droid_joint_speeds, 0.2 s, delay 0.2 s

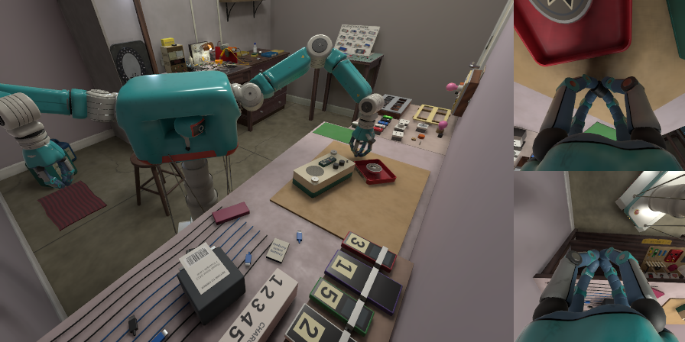R joints 106 90 -84 124 113 -88 -33, 369 -318 177, 0 0 -100, 3 100 0, 5, tips 0 -9 124, 9 0 124, 0 9 123, -9 0 123. L joints 40 125 -80 93 -53 55 -90, 222 705 38, 1 0 -100, 52 -85 0, 14, tips 0 14 123, 12 0 122, 0 -13 122, -12 0 121. Torso joints 338. Base. Camera 984 138 598, -79 13 -60, 18 98 -2

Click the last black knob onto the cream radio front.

[0.00, 0.00, 0.00, 0.00, 0.00, 0.00, 0.00, 0.97, 0.000, 0.000, 0.000, 0.000, 0.000, 0.000, 0.000, 0.000, 0.000, 0.000, 0.000, 0.000, -0.02, -0.14, 0.67, -0.01, -0.26, 0.47, 1.37, 1.00, 0.000, 0.000, 0.000, 0.000, 0.000, 0.000, 0.000, 0.000, 0.000, 0.000, 0.000, 0.000, 0.000, 0.000, 0.000, 0.00]
